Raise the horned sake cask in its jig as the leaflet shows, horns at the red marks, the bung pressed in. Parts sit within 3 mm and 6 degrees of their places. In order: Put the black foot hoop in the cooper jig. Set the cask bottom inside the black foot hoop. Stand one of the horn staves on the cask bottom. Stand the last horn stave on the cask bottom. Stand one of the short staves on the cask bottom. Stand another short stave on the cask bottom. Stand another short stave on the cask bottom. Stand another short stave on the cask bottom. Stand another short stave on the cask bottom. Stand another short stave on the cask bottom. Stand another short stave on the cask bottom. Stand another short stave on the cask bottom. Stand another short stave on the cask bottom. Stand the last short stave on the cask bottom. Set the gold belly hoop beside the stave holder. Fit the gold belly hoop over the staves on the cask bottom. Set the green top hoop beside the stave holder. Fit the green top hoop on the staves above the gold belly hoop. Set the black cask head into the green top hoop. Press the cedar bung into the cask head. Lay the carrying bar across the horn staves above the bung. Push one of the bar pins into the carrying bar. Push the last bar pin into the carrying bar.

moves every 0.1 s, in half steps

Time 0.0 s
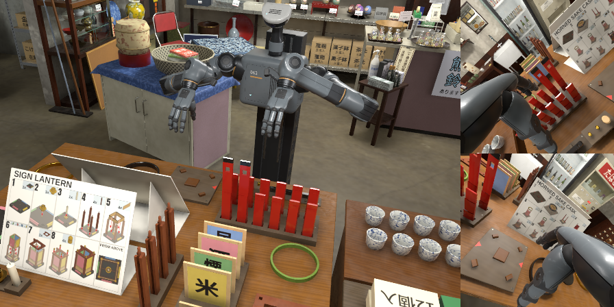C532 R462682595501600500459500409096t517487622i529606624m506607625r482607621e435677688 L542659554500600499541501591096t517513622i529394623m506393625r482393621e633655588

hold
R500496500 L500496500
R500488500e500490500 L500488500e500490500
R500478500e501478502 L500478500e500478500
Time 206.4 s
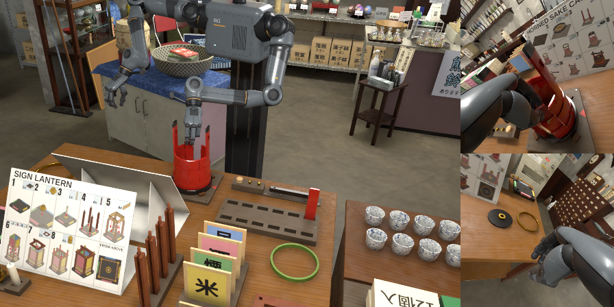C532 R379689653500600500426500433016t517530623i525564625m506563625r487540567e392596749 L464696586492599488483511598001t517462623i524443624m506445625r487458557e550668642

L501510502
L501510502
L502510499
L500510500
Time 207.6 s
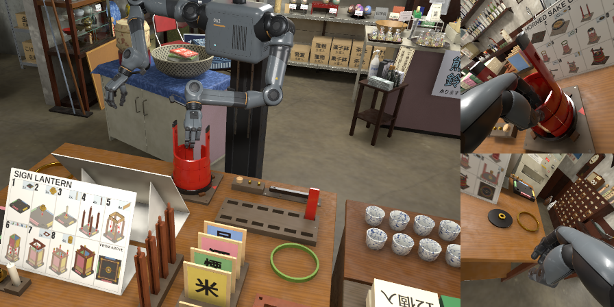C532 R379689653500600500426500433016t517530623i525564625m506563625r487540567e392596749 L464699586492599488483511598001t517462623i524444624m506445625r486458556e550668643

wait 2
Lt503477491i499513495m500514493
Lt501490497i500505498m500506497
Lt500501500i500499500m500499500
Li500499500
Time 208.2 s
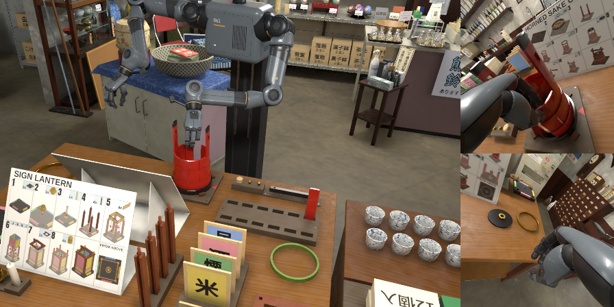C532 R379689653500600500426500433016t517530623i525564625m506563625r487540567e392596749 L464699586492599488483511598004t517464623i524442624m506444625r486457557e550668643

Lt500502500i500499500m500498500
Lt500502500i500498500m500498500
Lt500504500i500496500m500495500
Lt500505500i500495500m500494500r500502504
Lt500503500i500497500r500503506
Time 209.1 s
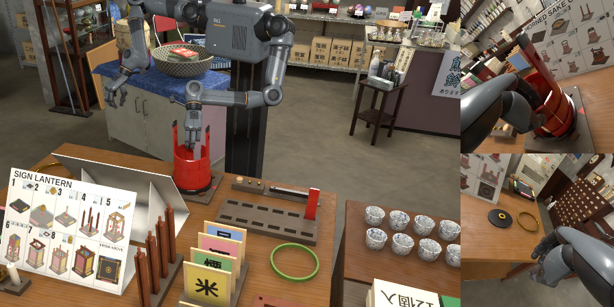C532 R379689653500600500426500433016t517530623i525564625m506563625r487540567e392596749 L464699586492599488483511598016t517469623i525437624m506437625r487460566e550668643

hold
L501490502r500500501
L503478503
L509458505
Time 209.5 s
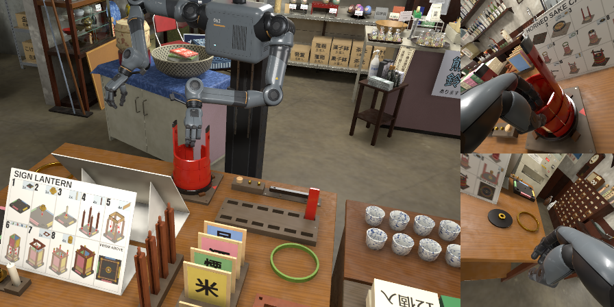C532 R379689653500600500426500433016t517530623i525564625m506563625r487540567e392596749 L465696587492599488483511598016t517469623i525437624m506437625r487460567e550668643

L517446510t500503500i500497500m500497499
L543444515499504498500
L573450514500506496500m500498500
L600458502500510496500e586502504
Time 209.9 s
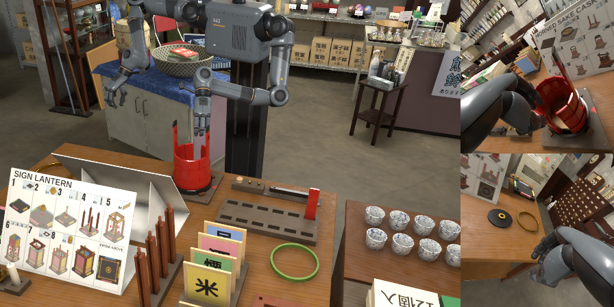C532 R378689653500600500426500433016t517530623i525564625m506563625r487540567e392596749 L476685589493599488486511598021t517472623i525434624m506434624r487460567e557669643

L615466490500512496500e604496507
L621476474500514496500e610488511
L620482460500514496500e609480512
L614486447500514494500e602472512
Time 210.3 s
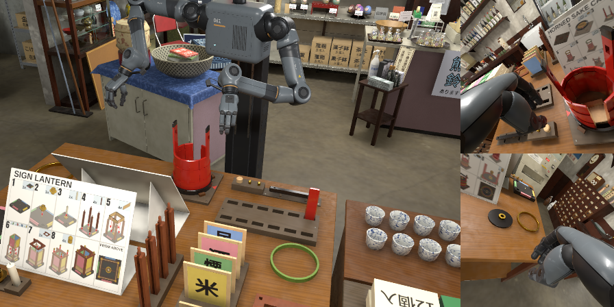C532 R379689653500600500426500432016t517530623i525564625m506563625r487540567e392596749 L502680583495599488497512599022t517472623i525434624m506434625r487460567e580667646

L609488440500516494500e592464514
L606492433500514494500e583462513
L602498428500512494500e571460510
L600502422500512494500
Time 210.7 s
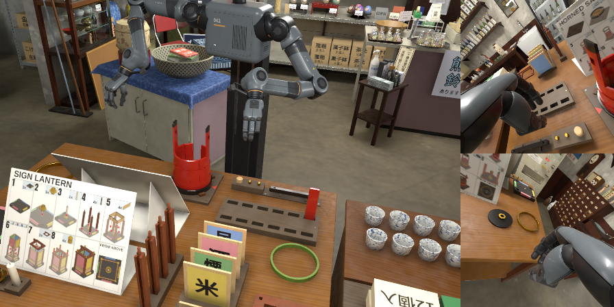C532 R379689653500600500426500432016t517530623i525564625m506563625r487540567e392596749 L525679568498599489508511599022t517472623i525434624m506434625r487460567e599659648

L599502419500512494500
L596506418500512494500
L595508416500510494500
L593510415500508494500
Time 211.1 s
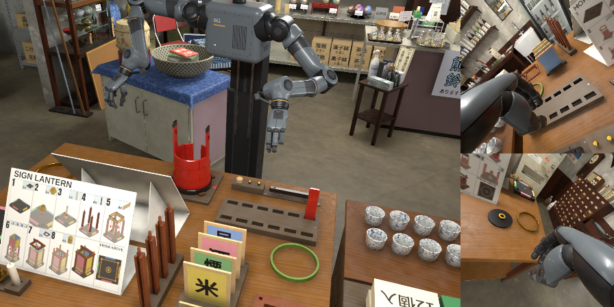C532 R379689653500600500426500433016t517530623i525564625m506563625r487540567e391596749 L546680549502599489518510598022t517472623i525434624m506434625r487460567e607651647

L592512413501508493500e517464473
L589516412501508491500e510464466
L589520412499508492500
L585524413500508494500
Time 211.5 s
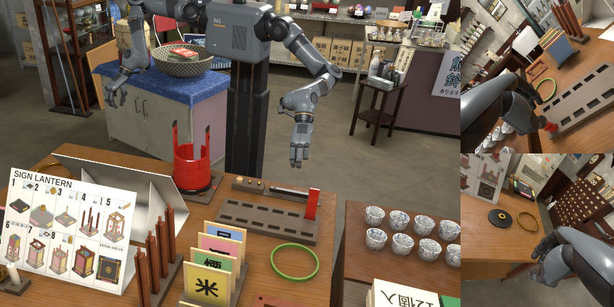C532 R379689653500600500426500433016t517530623i525564625m506563625r487540567e392596749 L566684530507599490524508597022t517472623i525434624m506434625r487460567e609643640

L583528418501506493500
L567536436500504496500
L548542454
L524538479
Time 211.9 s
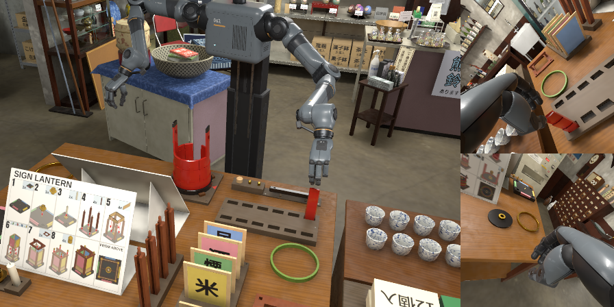C532 R379689652500600500426500433016t517530623i525564625m506563625r487540567e392596749 L579691517509599491527507596022t516472623i525434624m506434625r487460567e605641632

L507528495499500498500
L499518503
L496506502
hold
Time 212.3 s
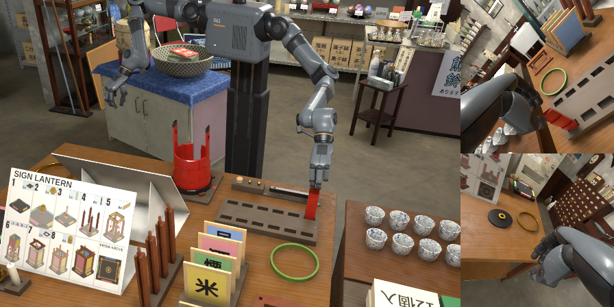C532 R379689653500600500426500433016t517530623i525564625m506563625r487540567e392596749 L579694517510599490527507596022t517472623i525434624m506434625r487460567e603642632

hold
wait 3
L500502500
hold
L500500500
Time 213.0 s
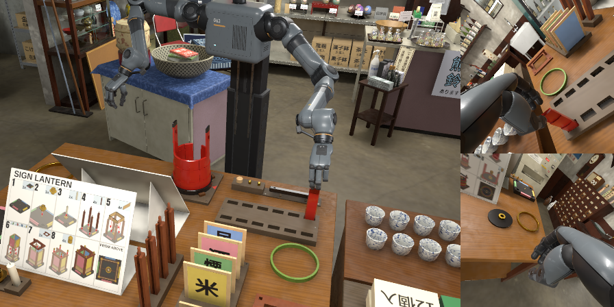C532 R379689653500600500426500433016t517530623i525564625m506563625r487540567e392596749 L579695517510599490527507596022t517472623i525434624m506434625r487460567e603642632

hold
hold
L500504500
L501512502
L501522502
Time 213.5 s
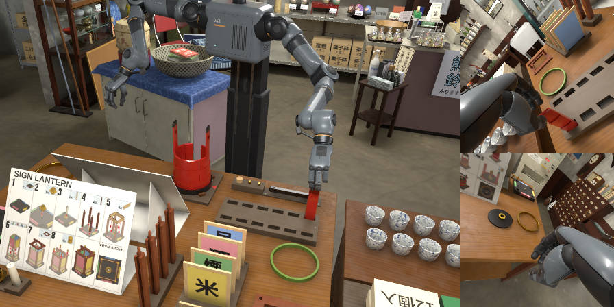C532 R379689653500600500426500433016t517530623i525564625m506563625r487540567e392596749 L579696517510599490527507596022t517472623i525434624m506434625r487460567e603642632

L501528502
L501524502
L500516500
L500508500
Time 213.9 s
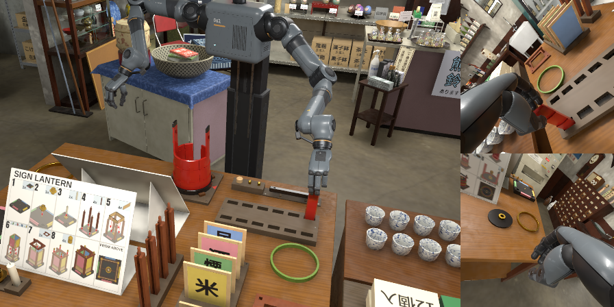C532 R379689653500600500426500433016t517530623i525564625m506563625r487540567e392596749 L579701517510599490527507596022t517472623i525434624m506434625r487460567e602644632

hold
hold
L501500502500502500500t500497500i500502500m500503500
Lt500495500i500504500m500505500
Li500504500m500505500
